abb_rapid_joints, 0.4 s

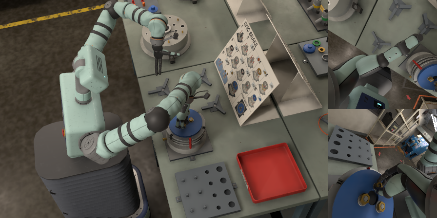R joints 137 44 -117 90 -94 134 -43, 458 -153 1032, 1 -1 -100, -68 -73 0, 10, tips 11 27 104, 19 50 105, 3 49 105. L joints 113 78 -74 109 -71 100 -69, 419 112 1112, -21 -89 -41, 9 -44 89, 71, tips 101 -4 42, 19 -89 104, 4 -85 108. Torso joints 181. Base. Camera 246 -1158 2545, 8 59 -80, 97 -23 -7
T_ROB_R: MoveAbsJ [137.3,44.3,-117.1,89.8,-93.9,133.8,-42.7], vmax, fine, tool0;
T_ROB_R: g_MoveTo 10.3;
T_ROB_R: Set_thumb [11.1,26.8,103.9];
T_ROB_R: Set_index [18.6,50.3,105.3];
T_ROB_R: Set_middle [2.8,49.1,105.4];
T_ROB_L: MoveAbsJ [112.9,78.1,-74.0,108.5,-71.3,99.8,-69.1], vmax, fine, tool0;
T_ROB_L: g_MoveTo 71.2;
T_ROB_L: Set_thumb [100.8,-3.5,42.3];
T_ROB_L: Set_index [19.2,-89.4,104.0];
T_ROB_L: Set_middle [3.9,-85.4,107.8];
Set_torso [181.4];
Set_base [0.0,0.0,0.0];

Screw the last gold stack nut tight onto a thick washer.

T_ROB_R: MoveAbsJ [126.4,53.7,-107.4,84.1,-75.8,127.6,4.8], vmax, fine, tool0;
T_ROB_R: g_MoveTo 0.0;
T_ROB_R: Set_thumb [16.1,37.8,100.4];
T_ROB_R: Set_index [17.6,41.5,102.2];
T_ROB_R: Set_middle [3.2,45.4,103.9];
T_ROB_L: g_MoveTo 71.5;
T_ROB_L: Set_thumb [101.0,-3.7,42.1];
T_ROB_L: Set_index [19.1,-89.9,104.0];
T_ROB_L: Set_middle [3.8,-86.2,107.1];
Set_base [-0.1,0.0,0.0];
